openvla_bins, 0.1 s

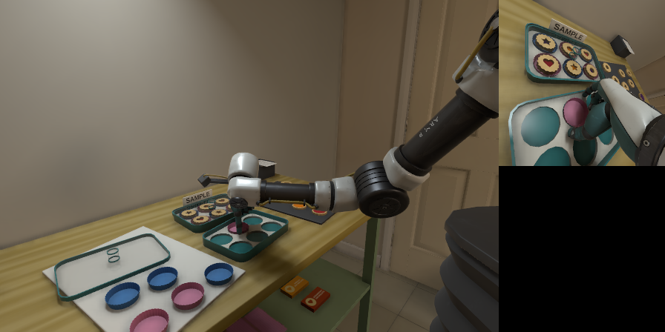R -34 173 827, 3 97 26, -11 -26 96, 51, tips 15 1 124, 15 92 125, 6 43 74, -10 40 65, -22 40 58. Base. Camera 411, -3 -97 -26

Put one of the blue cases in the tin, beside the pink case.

127 120 119 128 128 128 136 128 128 128 128 128 128 128 128 128 128 128 128 128 128 128 128 128 128
